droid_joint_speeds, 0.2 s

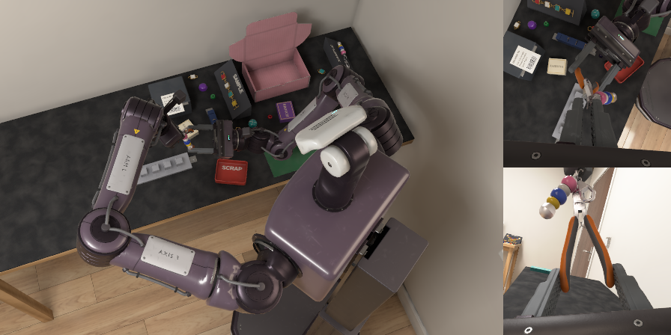R joints 49 40 -115 80 69 17 -129, 531 -72 187, 65 71 29, 62 -71 34, 56. L joints 109 27 -104 93 -57 22 -120, 524 -16 314, 5 -43 -90, -97 21 -15, 9. Torso joints 859. Base. Camera -59 425 1521, 26 -36 -90, -78 -62 2

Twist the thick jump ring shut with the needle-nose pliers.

[0.00, 0.00, 0.00, 0.00, 0.00, 0.00, 0.00, 0.58, 0.00, 0.01, 0.00, 0.01, 0.00, -0.01, 0.00, 1.00, 0.000, 0.000, 0.000, 0.00]
